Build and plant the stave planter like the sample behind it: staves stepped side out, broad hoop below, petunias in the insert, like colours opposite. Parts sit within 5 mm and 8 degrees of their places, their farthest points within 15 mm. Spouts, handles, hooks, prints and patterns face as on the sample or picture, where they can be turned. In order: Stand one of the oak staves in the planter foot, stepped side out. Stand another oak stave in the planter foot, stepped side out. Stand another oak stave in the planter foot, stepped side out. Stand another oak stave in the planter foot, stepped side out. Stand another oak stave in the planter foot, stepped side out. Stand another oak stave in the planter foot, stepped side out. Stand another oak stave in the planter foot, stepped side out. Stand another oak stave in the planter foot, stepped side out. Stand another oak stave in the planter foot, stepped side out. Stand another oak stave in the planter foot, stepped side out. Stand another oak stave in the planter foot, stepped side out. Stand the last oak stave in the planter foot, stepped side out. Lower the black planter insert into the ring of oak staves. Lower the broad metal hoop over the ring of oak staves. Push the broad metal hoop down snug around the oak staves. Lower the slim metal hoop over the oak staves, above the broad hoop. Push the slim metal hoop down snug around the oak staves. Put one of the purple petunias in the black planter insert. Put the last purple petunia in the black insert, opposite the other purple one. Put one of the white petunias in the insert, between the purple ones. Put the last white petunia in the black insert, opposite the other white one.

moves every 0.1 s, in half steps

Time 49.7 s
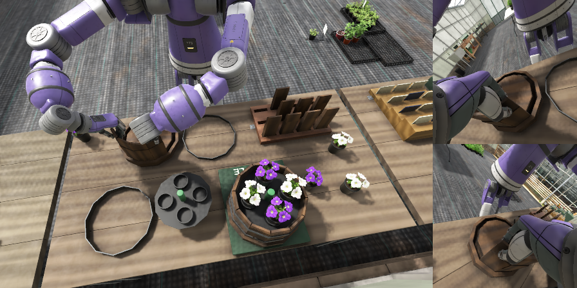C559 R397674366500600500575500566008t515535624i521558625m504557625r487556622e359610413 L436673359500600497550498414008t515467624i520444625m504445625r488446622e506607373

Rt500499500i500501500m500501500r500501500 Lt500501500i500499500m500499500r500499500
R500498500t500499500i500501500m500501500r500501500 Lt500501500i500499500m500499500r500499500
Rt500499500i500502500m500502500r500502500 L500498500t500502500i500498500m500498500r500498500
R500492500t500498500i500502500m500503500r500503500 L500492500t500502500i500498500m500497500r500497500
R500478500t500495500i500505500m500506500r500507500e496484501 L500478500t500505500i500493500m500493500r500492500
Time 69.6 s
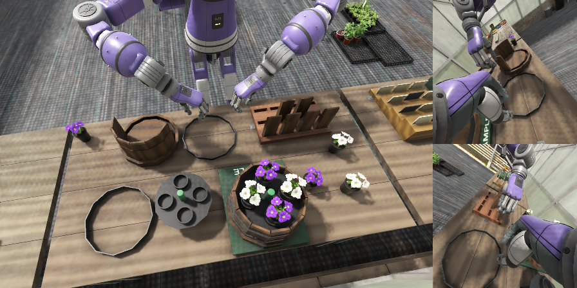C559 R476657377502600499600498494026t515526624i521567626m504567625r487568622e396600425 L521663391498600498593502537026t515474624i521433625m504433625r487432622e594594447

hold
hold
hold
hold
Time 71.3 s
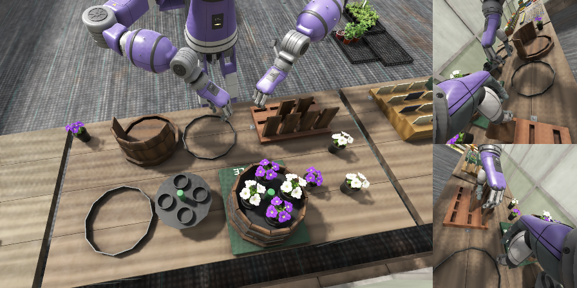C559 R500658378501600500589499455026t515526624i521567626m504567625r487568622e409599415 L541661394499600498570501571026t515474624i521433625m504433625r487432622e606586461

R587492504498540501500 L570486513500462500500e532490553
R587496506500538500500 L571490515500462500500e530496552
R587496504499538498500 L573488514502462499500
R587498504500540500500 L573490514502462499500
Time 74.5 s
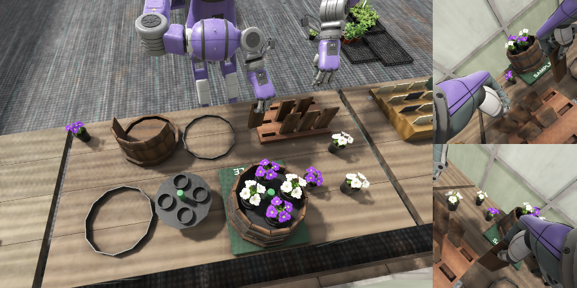C559 R533650377500600500541500409007t516534625i521557626m504556625r488555622e447597404 L583639396500600499502501600000t515459624i521447625m504448625r488449621e618581487

R413448488502472499500e395474512 L418448482500524500500t500498501i500503500m500502500
R413450486502472499500e397476519 L402480487502524499500t500495498i499504498m500502499
R413448486500472500500e405476525 L397508490500522500500t501488495i499508497m500504498
R417448487500474500500e413478530 L400530492501520502500
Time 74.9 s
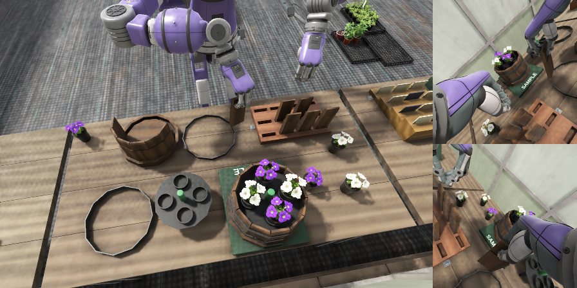C559 R514639375500600500559500419007t516534625i521557626m504556625r488555622e425592408 L563633393501600500519500598000t515458624i521449625m504450625r488449621e613576477

R423450487501474502500 L404544492501520502500t501496499i500503499m500501500
R445464491501480502500 L419560488500522500500e470512440
R465476494500488500500t500518493m501498499r500496498 L435576484498524501500e471524444
R482490497 L461590480498526501500t501496499e478540454
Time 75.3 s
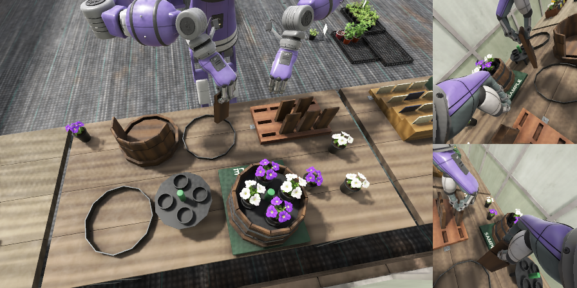C559 R501630373500600499571499429007t516535625i521557626m504556625r487554622e413589413 L545646391500600500535500594000t515458624i521448625m504450625r488449621e606578463

L486592479500524500500t500497499e486546467
R502498499 L500570485501518502500e490536480
L504546491499514502500
L501522496
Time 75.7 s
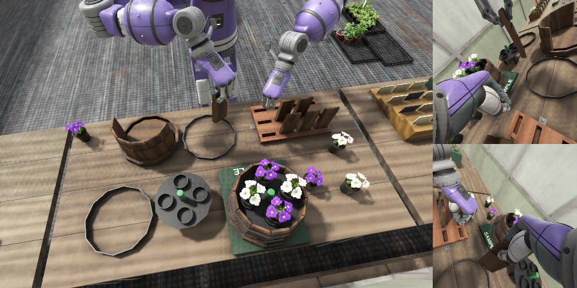C559 R501629373500600499571500429007t516534624i521557626m505556625r487554622e412589414 L543661387500600500549500587000t514458624i521448625m504450625r488449621e604586458

L500510500
hold
hold
Lt501496499
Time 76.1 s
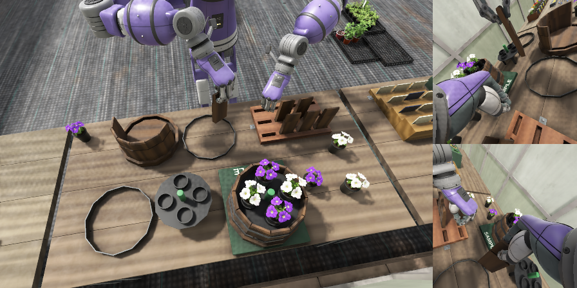C559 R501630373500600500571500429007t516534624i521557626m505556625r487554622e412589414 L543663387499600499550501587000t514458624i521448625m504450625r488449621e604587458

R500500500
L502500501
L518498505500492500500t501501500i500499500m500496500r500496501
L537496512500484500500t500510500i500490501m500489501r500490501
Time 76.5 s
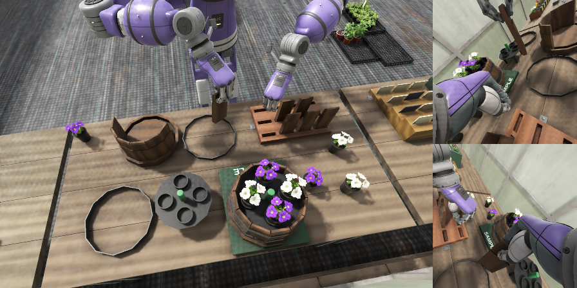C559 R501630372500600500571500429007t516534624i521557626m505556625r487554622e412589414 L545662388500600499546501589000t515459624i521447626m504448625r488447622e605587459

L559492523500474500500t500515500i500486500m500485500r500489500
L575488530502468499500i500487500m500487500r500491499
L585486534502466499500t500508500r500491500e538494566
L587484533499464498500e534494567
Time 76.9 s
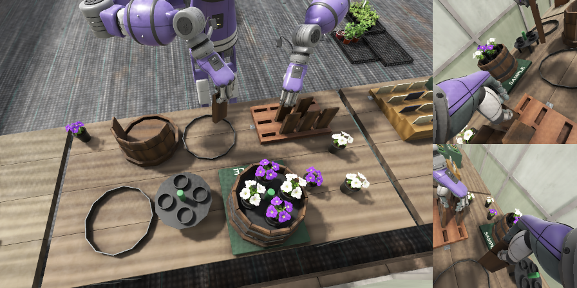C559 R501630373500600500571500429007t516534624i521557626m505556625r487554622e412589414 L562660394500600500524500597025t515473624i521433626m504434625r488434621e612587471

L586486531499464498500e530500566
L586490531500464500500m500499500r500499500e525504566
L577506530502466499500
L566522525502468499500
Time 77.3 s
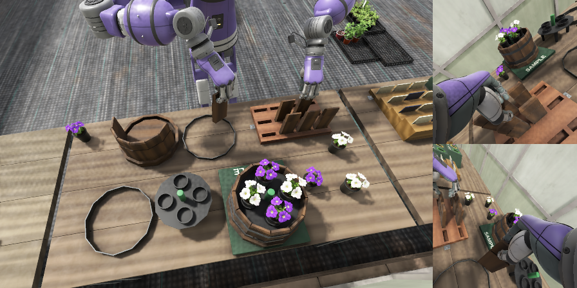C559 R501630373500600500571500429007t516534624i521557626m505556625r487554622e412589413 L580659401500600500497500600026t515474624i521433626m504433625r488432622e618588485

Rt499518494m500499500r501496498 L547536518500474500500
L531544512500482500500
L514548506502490499500
L504546501t500498500i500504500m500503500r500503500
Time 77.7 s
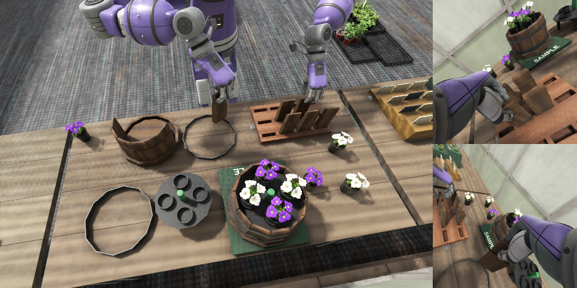C559 R501630373500600500571500429007t515534624i521556626m505557625r487554622e412589413 L585669403500600501485499599026t515474624i521433626m504432625r488432622e619592488

L500540500499500498500t500495500i500506500m500505500r500505500
L500530500i500506500m500505500r500505500
L500518500t500496500i500506500m500505500r500505500
Lt500496500i500506500m500505500r500505500
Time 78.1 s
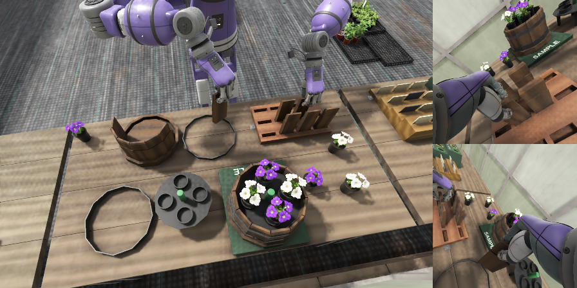C559 R501630373500600500571500429007t515534624i521556626m505557625r487554622e412589413 L586674403501600500485500599014t515469624i521441626m504439625r488438622e618595486

Lt500496500i500506500m500505500r500505500
Lt500496500i500507499m500505500r500505500
Lt500501500i499502499m500505500r500505500
Lm500506500r500505500
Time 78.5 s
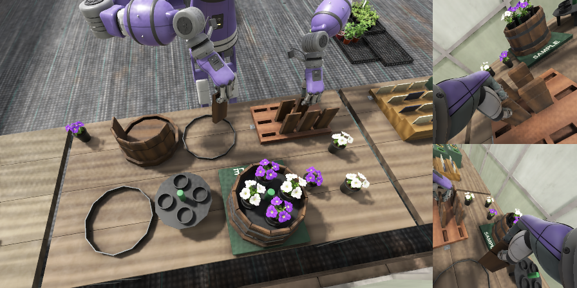C559 R501630373500600500571500429007t515534624i521556626m505557625r487554622e412589413 L586674403501600500485500599010t515469625i521444626m504444626r488445622e618595486

Lt501494499i499504499m500501500r500507500
Lt501486496i500508498m500500499
R498500499500498500500 L500496500t502479494i500511497m500501498r500503499
R482498497500492500500 L500480500t502479493i499511496m500504497r501505498e501484502
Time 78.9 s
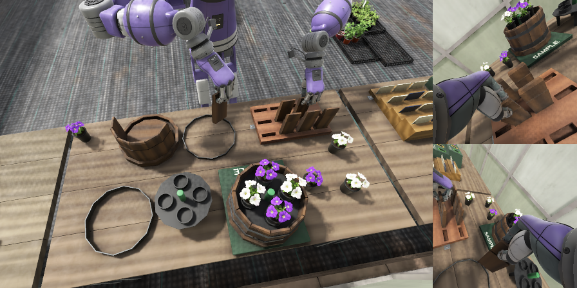C559 R500630372500600500572500430007t515534624i521556626m505557625r487554622e412590414 L586674403501600500486500599007t515468625i522446626m504445625r487447623e618595486

R463496494502488499500 L499456498
R439494491500480500500 L501432496500504500500
R428494488500476500500 L505416494500508500500i499512495m501503499
R441496490500480500500 L507402490500512500500t500481494
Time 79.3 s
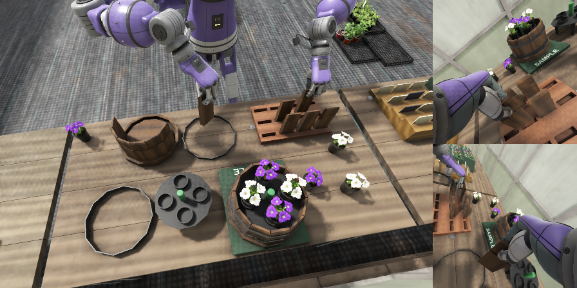C559 R487629370500600500581500441007t515534624i521556626m505557625r487554622e404591419 L586658402501600500490500599007t516467625i520445626m504446625r488449622e619590489

R462498492500486500500 L506396486500516500500
R484498496 L492400481501520502500e496462501
L472406481502524501500e492460488
R498500501 L442424479502526499500e487464468
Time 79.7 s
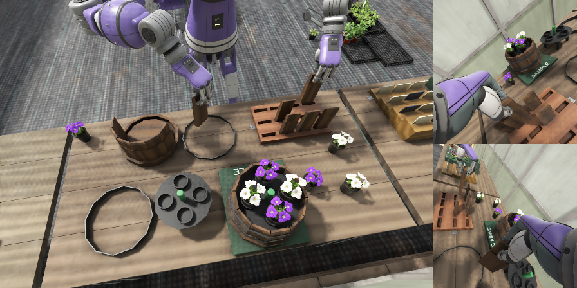C559 R484628370500600500584500445007t515534624i521556626m505557625r487554622e401591421 L582636398500600500506500600007t516467625i520445626m504446625r488449622e618582490

L419450480500526500500e483470457
L405478480500526500500e481476449
L399504482500524500500e476484440
L401528483500522500500e473494435
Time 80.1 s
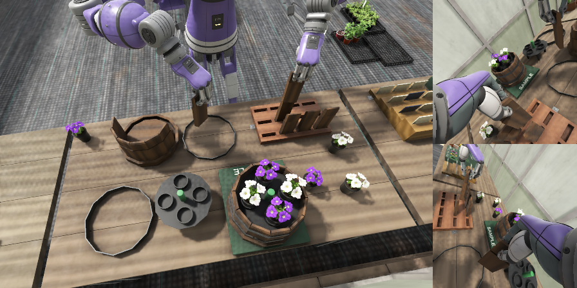C559 R484629370500600500584500445007t515534624i521556626m505557625r487554622e401592421 L562634394501600500525500597007t516467625i520445626m504446625r488449622e614577478

L411548480500520500500e473506437
L425570480500520500500e471522436
L439582478498522501500t499481494i500514495m500502500e473532443
L455590482499520502500e478540452
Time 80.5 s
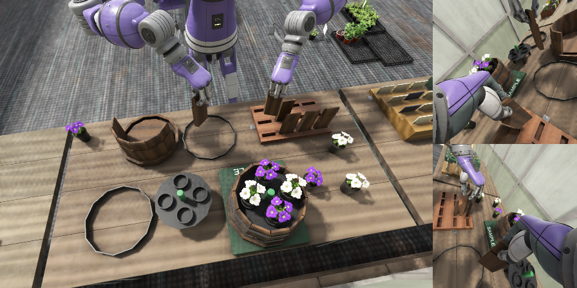C559 R484629370500600500584500445007t515534624i521556626m505557625r487554622e401591421 L546649389501600500540500592007t516467625i521445626m504446625r488449623e607580465

L464590483501518502500e477542457
L476566488500514500500e483534470
L485540492498510501500e489522482
L493522498
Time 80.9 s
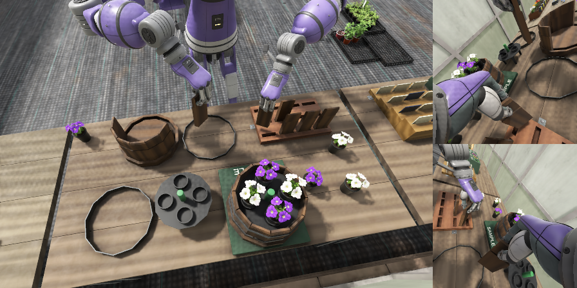C559 R484629370500600500584500445007t515534624i521556626m505557625r487554622e401591421 L541662387500600500548500588007t516468625i522446626m504446625r488448623e603588457

hold
hold
Lt498480493i498513495m500501499r501505497
B500500499
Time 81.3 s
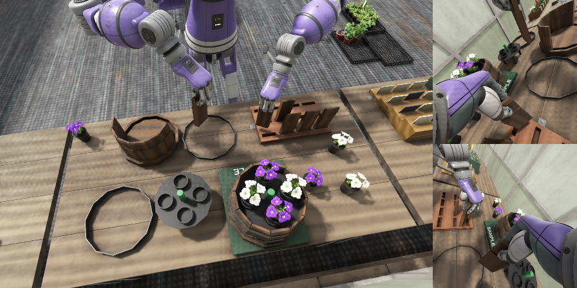C559 R484629370500600500583500445007t515534624i521556626m505557625r487554622e401591421 L541662387500600500548500588007t515468625i521445626m504446625r488449622e603588457

B498498490
Li499513494r500503498 B495496475
B492494458
B490492446
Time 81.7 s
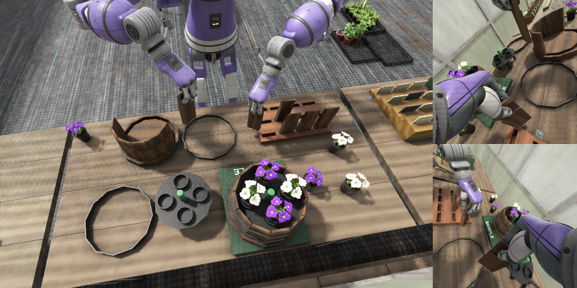C559 R469629373500600500578500438007t515534624i521556626m505557625r487554622e393591429 L528663385500600500556500583007t515467625i520445626m504445625r487448622e598588451

B488491438
B487490435
B489491441
B491493451
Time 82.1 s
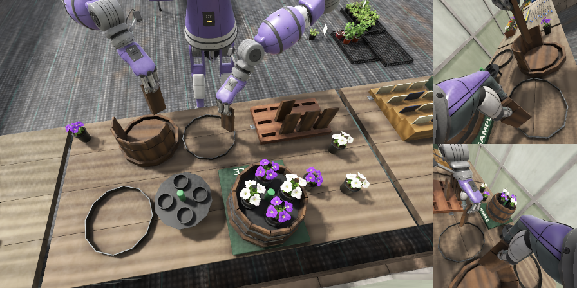C559 R440629384500600500565500424007t515534624i521556626m505557625r487554622e376591454 L500662385500600500570500571007t515467625i520445626m504445625r487448622e581588437

B493495466
B496498483
hold
hold
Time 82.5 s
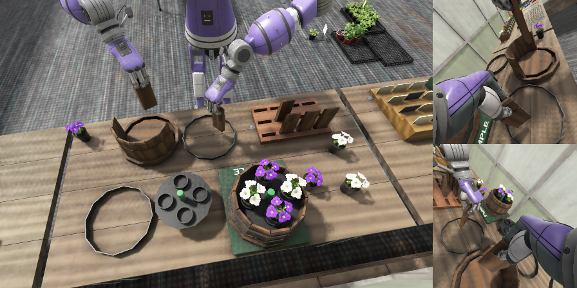C559 R434629388500600500562500421007t515534624i521556626m505557625r487554622e372592463 L494662386500600500573500568007t515467625i520445626m504445625r487448622e575588433

hold
hold
hold
hold
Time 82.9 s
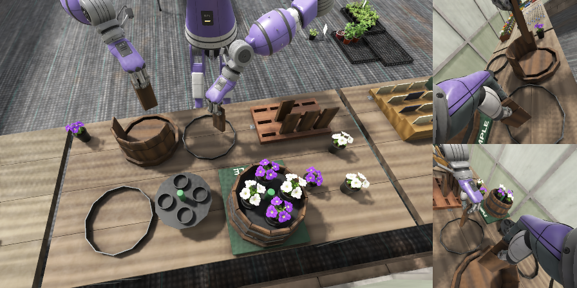C559 R434629388500600500562500421007t515534624i521556626m505557625r487554622e372591463 L494662386500600500573500568007t515467625i520445626m504445625r487448622e576588433

hold
R482516503500492500500 L483500499500508500500m500501500
R462534505500484500500 L465498500500516500500
R440552507499478498500 L441496498500524500500
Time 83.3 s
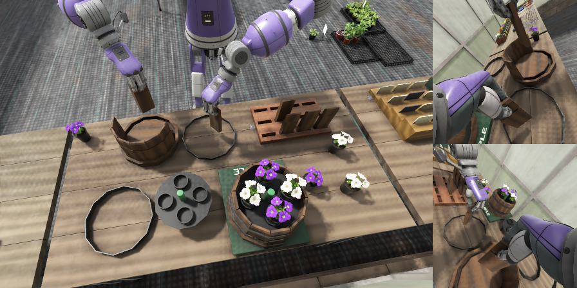C559 R429634389500600500568500427007t515534624i521556626m505557625r487554622e371593465 L489662386500600500579500562007t514467625i520445626m504445626r487448622e573588431

R424562512499472498500 L427494498502530499500
R418566513500468500500 L420490498502532499500
R416568512500468500500 L416488497500534500500
R416568512499468498500 L413488496500534500500e428514475
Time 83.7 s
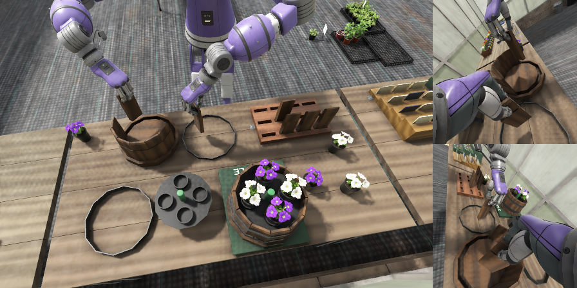C559 R411648391501600500583499444007t515534624i521556626m505557625r487554622e367599472 L471660386501600501592499540007t514467625i520445626m504445626r487448622e560590425

R420568511500468500500 L414492498500534500500e422520477
R434564509500470500500 L416496497500534500500e422528483
R446562509500474500500 L420504498500534500500e419536486
R462550505500480500500 L432514497500534500500e425540493
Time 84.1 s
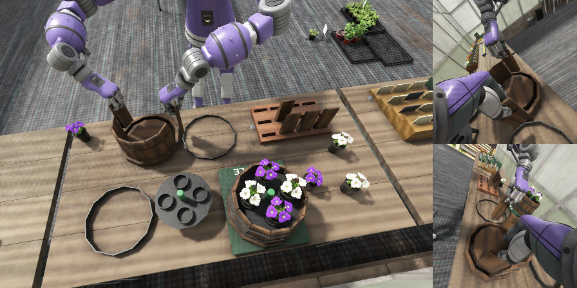C559 R397662394502600500593498462007t515534624i521556626m505557625r487554622e368605472 L453660385501600502599498516007t514467625i520445626m504445626r487448622e542595421

R478534502500484500500t499517494m499500500 L446526499500530500500e432542497
R490516501 L463524500500522500500e448532501
L479518500498514501500e468520503
L493508498498508501500
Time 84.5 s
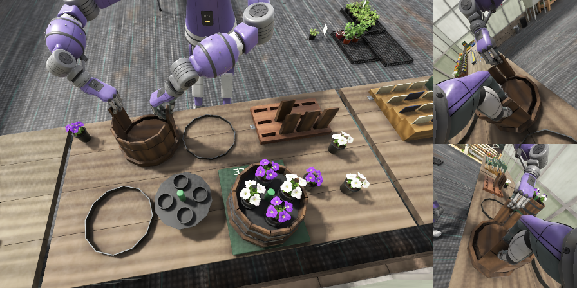C559 R395665394503600500594498467007t515534624i521556626m504557625r487554622e369607470 L446665385502600501600498500007t514467625i520445626m504445626r487448622e531602421

R502500501
hold
hold
hold
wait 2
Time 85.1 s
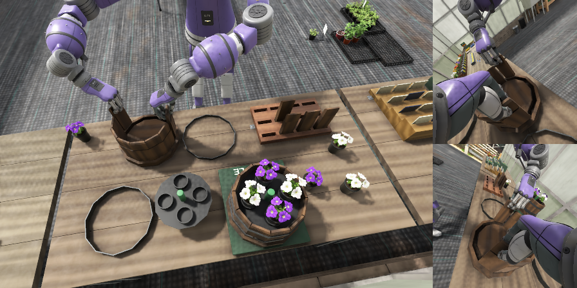C559 R395666394502600500594498467007t515534624i521556626m504557625r487554622e369606470 L446665385502600501600498500007t514467625i520445626m504445626r487448622e530603421

hold
R501498498
hold
hold
hold
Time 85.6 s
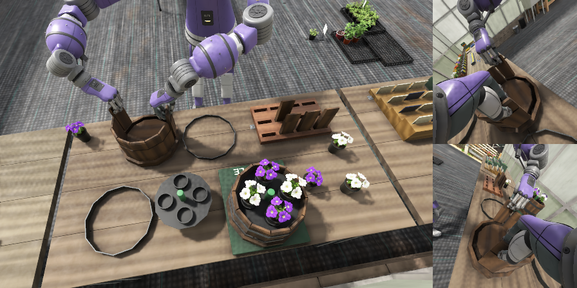C559 R396665394502600500594498467007t515534624i521556626m504557625r487554622e369606470 L446665385502600501600498500007t514467625i520445626m504445626r487448622e530603421

R504506493500498500500 L494506493
R506514486500496500500 L488512489
R505522488 L490520493
R501524496 L497526497
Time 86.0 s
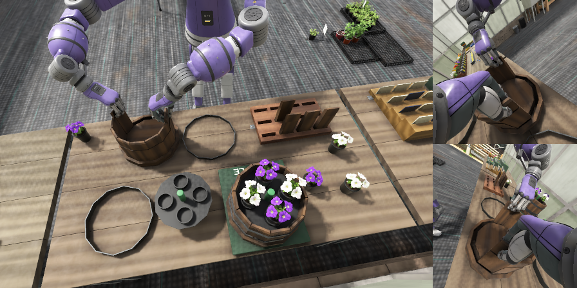C559 R397669391502600501595498469007t515534624i521556626m504557625r487554622e371608467 L445669383502600502600498500007t514467625i520445626m504445626r487448622e527605422

R500530500 L501530502
R501530502 L501530502
R501522502 L500522500
hold
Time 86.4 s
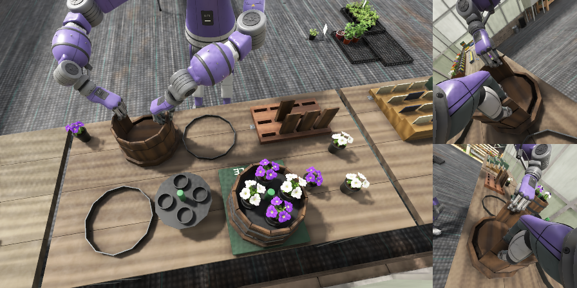C559 R397674392502600500595498469007t515534624i521556626m504557625r487554622e372610467 L444673383501600501600499500007t514467625i520445626m504445626r487448622e526609423

hold
Lt500481493i500514494
Rt499513496i499489496r501497498 Lt500485496i500511496m500501500r501503499
R500500500t500504499i500496499r500499499 Lt500495499i500504499m500501500r500501500
Rt500499500i500501500m500501500r500501500 L500500500t499500500i499499500m500499500r500499500
Rt500499500i500501500m500502500r500501500 Lt500501500i499499500m500498500r500499500
R499498498t500499500i500502500m500503500r500502500 Lt500501500i499498500m500497500r500498500
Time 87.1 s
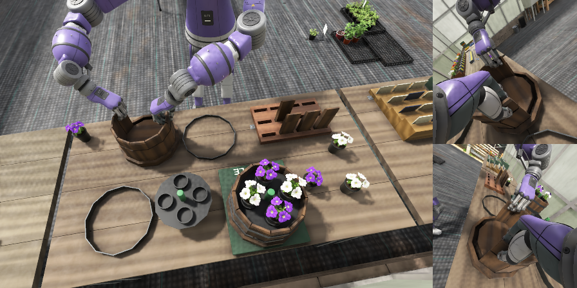C559 R397674392502600500595498469011t515532625i521558626m504558625r487555622e372610467 L444673384502600501600498500010t515469625i520444626m504444626r487447622e526609423

R499496498t500498500i500502500m500503500r500503500 L502498499t500502500i500498500m500497500r500497500
R500492500t500495499i500507499m500505500r500507500 L502492499t500505499i500493499m500493499r500493500
R500482500t500493500i500509499m500508500r500510500 L500474500t500507499i500489499m500490499r500488499
R502468499t500496500r500509500e493480504 L502458499500498500500t500504500i500491500m500492500
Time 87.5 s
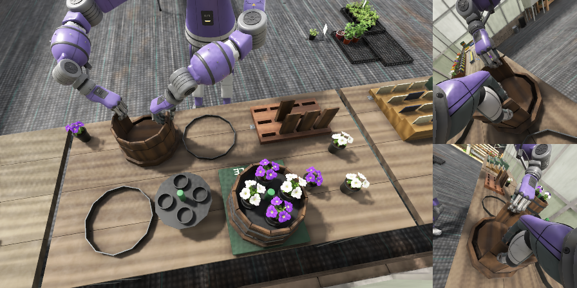C559 R397672392502600500595498469021t515528624i521564626m503564625r487562621e371610467 L445671384502600501600498500021t515474625i520437625m504437625r487439622e526607422

R512448499500506500500r500506500 L515442496500490500500t500501500i501495500r500493500e531456491
R525436499500514500500i500501500 L535436492500480500500t500499500e550446492
R551442498498522501500 L561450487500472500500e572450498
R576462497501530502500 L583476484501466502500t500499500e587462504
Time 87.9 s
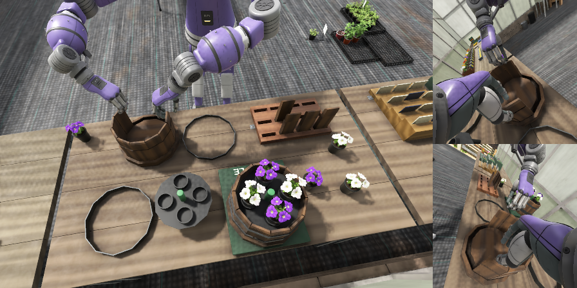C559 R402660391502600499591498460027t515526625i521568625m503568625r487568621e369604470 L452659382502600501599498513027t515475625i521432625m504433625r487433622e537597421

R593484496500532500500 L596498480501462502500e590472509
R600492494500534500500 L603506476500462500500e590476515
R605506495500532500500 L606520478502462499500e583486520
R602506493499532498500 L604518478500464500500e574486524
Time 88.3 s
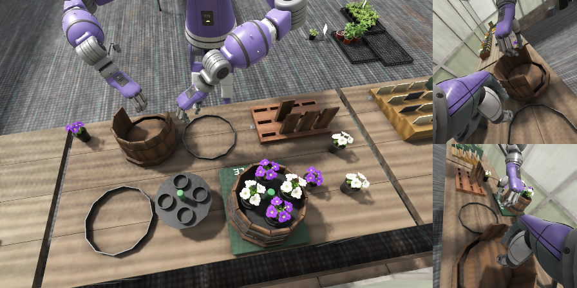C559 R423658390500600500579500439027t515526625i521568625m503568625r487568621e369602468 L474660377500600502591499541026t515474625i521432625m504433625r487433622e556592424

R602508493499532498500 L600514479500464500500e568486526
R600512494500532500500 L592514481500466500500e557488525
R594510495500532500500 L569512486500474500500
R590502495499530498500 L545502489499482498500
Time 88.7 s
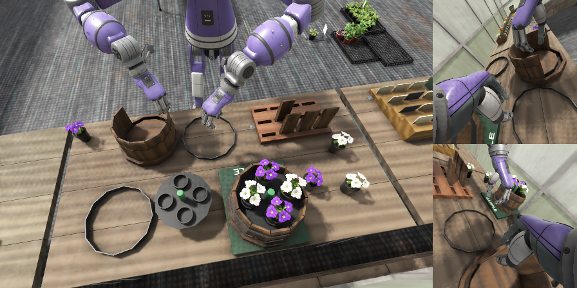C559 R445660388500600499563499422027t515526625i521568625m503568625r487568621e376602458 L493662373499600501579500562026t515474625i521432625m504433625r487433622e569590429

R568506497500524500500 L520506496
R543502496500516500500 L503500497500498500500
R520500498
L500500500
